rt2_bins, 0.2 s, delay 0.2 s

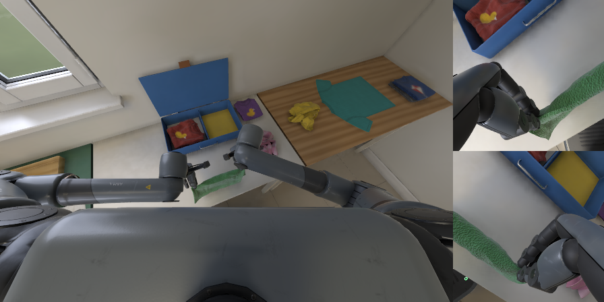R 358 -60 154, -44 -19 -88, 81 34 -47, 0, tips 16 35 124, 24 50 124, 6 51 125, -13 47 121. L 278 135 154, -44 -18 -88, -81 -34 47, 0, tips 17 -36 125, 24 -50 125, 6 -52 125, -13 -48 121. Base. Head 0 63. Camera 113 0 775, 45 0 -89, 0 -100 0

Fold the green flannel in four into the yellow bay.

0 130 129 118 126 131 128 255 128 128 128 128 128 128 128 128 128 128 128 128 130 129 118 126 132 128 255 128 128 128 128 128 128 128 128 128 128 128 128 128 128 128 128 128
